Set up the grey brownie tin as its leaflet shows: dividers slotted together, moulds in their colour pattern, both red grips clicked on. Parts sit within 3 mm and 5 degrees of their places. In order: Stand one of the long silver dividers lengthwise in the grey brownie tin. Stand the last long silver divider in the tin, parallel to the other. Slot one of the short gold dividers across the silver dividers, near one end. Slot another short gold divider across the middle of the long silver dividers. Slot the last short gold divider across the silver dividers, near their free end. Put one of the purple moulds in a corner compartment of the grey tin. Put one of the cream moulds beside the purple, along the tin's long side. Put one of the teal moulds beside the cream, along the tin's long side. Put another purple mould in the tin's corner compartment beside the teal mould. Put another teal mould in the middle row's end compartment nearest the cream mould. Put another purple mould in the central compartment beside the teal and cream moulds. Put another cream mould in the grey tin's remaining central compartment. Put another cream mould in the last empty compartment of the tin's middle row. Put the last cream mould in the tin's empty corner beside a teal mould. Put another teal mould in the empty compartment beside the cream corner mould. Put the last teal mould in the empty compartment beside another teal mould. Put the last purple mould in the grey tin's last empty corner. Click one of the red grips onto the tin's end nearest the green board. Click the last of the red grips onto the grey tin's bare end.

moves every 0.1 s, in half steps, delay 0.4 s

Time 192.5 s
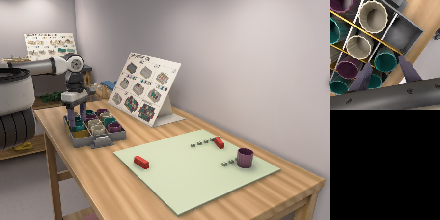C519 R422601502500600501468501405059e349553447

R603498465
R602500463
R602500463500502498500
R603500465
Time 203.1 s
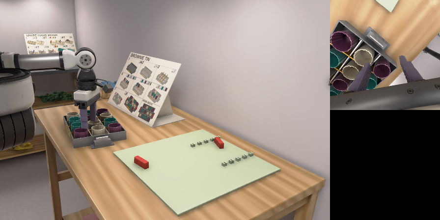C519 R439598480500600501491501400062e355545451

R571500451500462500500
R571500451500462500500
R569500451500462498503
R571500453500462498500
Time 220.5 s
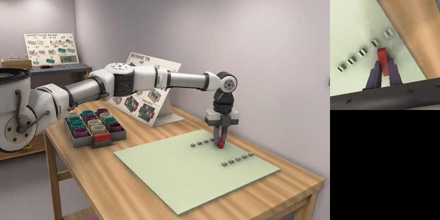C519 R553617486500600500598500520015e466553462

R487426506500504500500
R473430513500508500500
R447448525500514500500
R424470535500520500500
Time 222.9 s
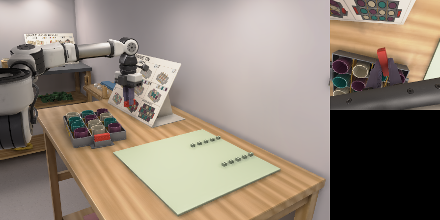C519 R459593529500600500578500437015e389542471

R399500547500526502500
R403504546500526502500
R409514543500526502500
R420524538500522500500
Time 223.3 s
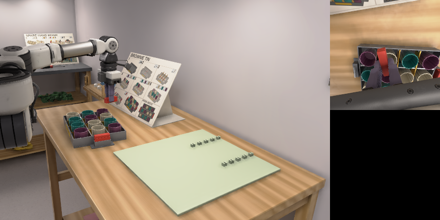C519 R438593539500600500564500423015e382544469

R447532525500514500500
R473534513502508500500
R493522505
hold
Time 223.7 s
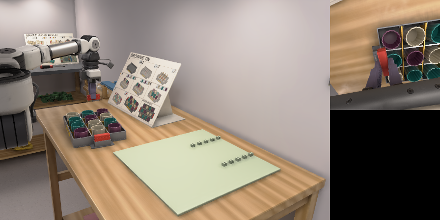C519 R418595549500600499549500413015e379546468

hold
R500500498
R498504498
R498510498502500496500
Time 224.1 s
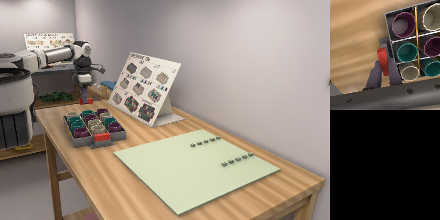C519 R413601551500600500544500410015e378549468

R498512498
R498510498501500494500
R498510498503500494500
R498512498
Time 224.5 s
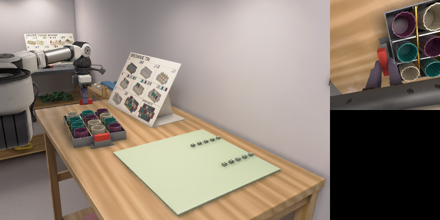C519 R412602551501600501544500410015e377549468

R498512498503498496500
R498510498
R498510498501500494500
R498510498501500494500
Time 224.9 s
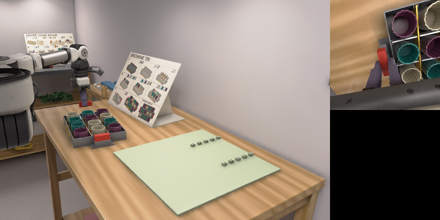C519 R412604550505600502544500410015e374551466

R498512498503500494500
R498510498503500496500
R498510498502500496500
R498510498502500496500
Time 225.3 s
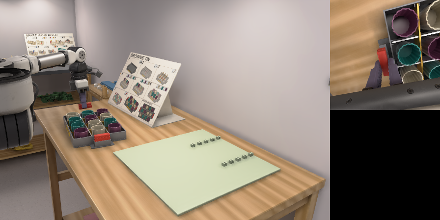C519 R411606550509600504545500411015e371553465

R498512498
R500512500
R504508502
R508504503
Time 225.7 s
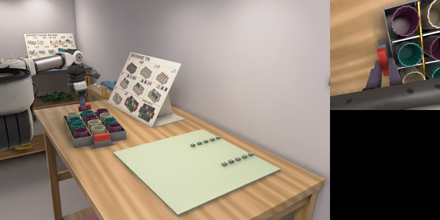C519 R411609550512599506545500411015e369555464

R506504503497500506500
R504506502494500513500
R502510500494500515500
R500510500494500515500
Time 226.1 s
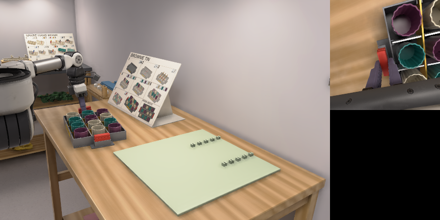C519 R411610550511599505545500411015e369556464

R498510500
R500510500
R500512498
R500518498
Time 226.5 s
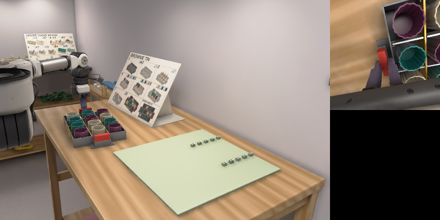C519 R411612550502600501545500411015e375555467

hold
hold
hold
R500508500
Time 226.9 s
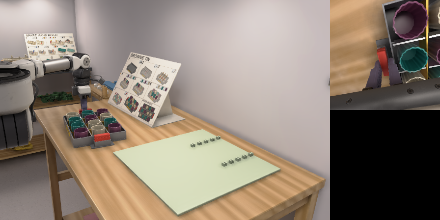C519 R411612550501600501545501411015e375555467

R500500500500500500500
R500498500
hold
hold
R500498500500500500510
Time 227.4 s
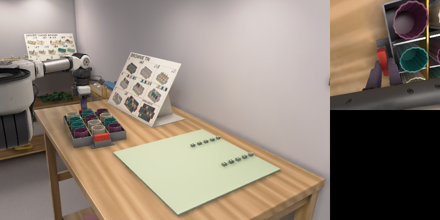C519 R411613550501600501545500411015e375555467

hold
R500500500
hold
hold
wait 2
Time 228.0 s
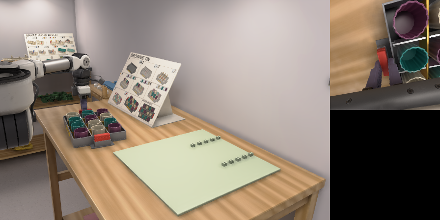C519 R411613551501600501545500411024e375555467

R503480496
R503458494498500500506
R503428490
R500418482500500500525
R500420464e474468481
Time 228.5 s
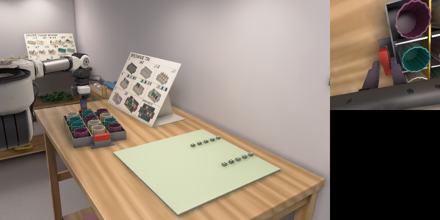C519 R411612551501600501545501411024e375554467

R501428443498500500540e460468469
R501432427498500500538
R502436417498500500540
R504440415498500500534
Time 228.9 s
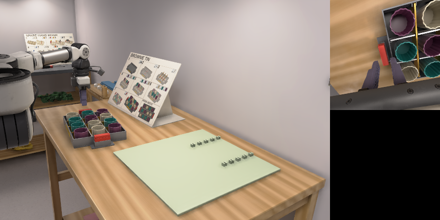C519 R411598548501600501545501411031e372547465

R504444419498500500529
R502458437
R501472460
R500486482
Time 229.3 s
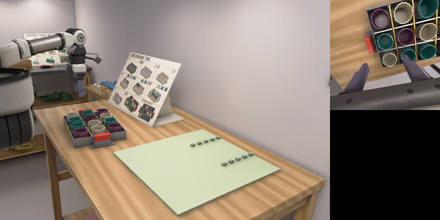C519 R412583532500600501545501410088e362539456

R501496494
hold
hold
hold
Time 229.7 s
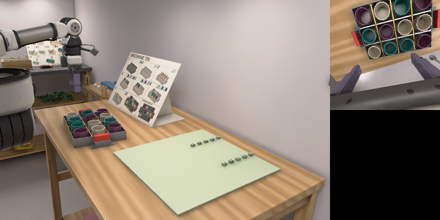C519 R412575520500600501545501410110e358535451

hold
hold
hold
hold
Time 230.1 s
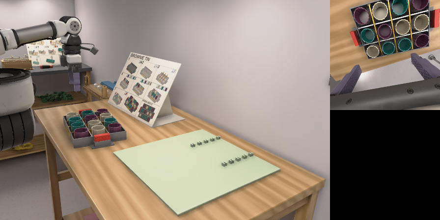C519 R412575520500600501545501410110e358535451

hold
hold
hold
hold
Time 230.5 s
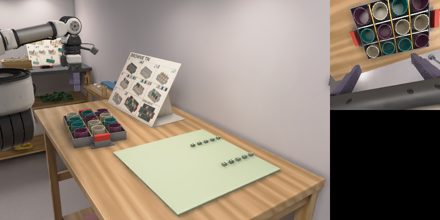C519 R412575520500600501545500410110e358535451

done
